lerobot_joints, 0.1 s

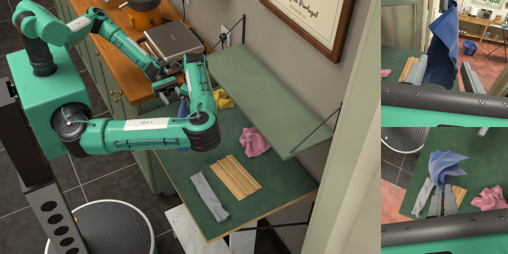R joints 103 38 -101 109 105 -80 -57, 522 -117 339, -9 10 -99, 80 60 -1, 3. L joints 73 45 -105 106 16 30 49, 509 9 259, 0 -100 -6, -100 0 1, 58. Torso joints 756. Base. Camera 25 -1251 1504, 28 63 -72, 89 -45 -5
{"right_j1.pos": 102.8, "right_j2.pos": 37.6, "right_j3.pos": -101.1, "right_j4.pos": 109.2, "right_j5.pos": 105.3, "right_j6.pos": -79.8, "right_j7.pos": -57.4, "right_grip.pos": 3, "left_j1.pos": 72.7, "left_j2.pos": 45.1, "left_j3.pos": -105.4, "left_j4.pos": 105.7, "left_j5.pos": 15.8, "left_j6.pos": 29.5, "left_j7.pos": 48.6, "left_grip.pos": 53, "t1.pos": 756.3, "forward.pos": 0.0, "left.pos": 0.0, "turn_left.pos": 0.0}

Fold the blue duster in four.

{"right_j1.pos": 102.4, "right_j2.pos": 37.1, "right_j3.pos": -100.6, "right_j4.pos": 108.5, "right_j5.pos": 105.6, "right_j6.pos": -81.0, "right_j7.pos": -64.2, "right_grip.pos": 3, "left_j1.pos": 72.2, "left_j2.pos": 45.3, "left_j3.pos": -104.4, "left_j4.pos": 106.3, "left_j5.pos": 16.3, "left_j6.pos": 29.5, "left_j7.pos": 48.3, "left_grip.pos": 53, "t1.pos": 756.3, "forward.pos": 0.0, "left.pos": 0.0, "turn_left.pos": 0.0}
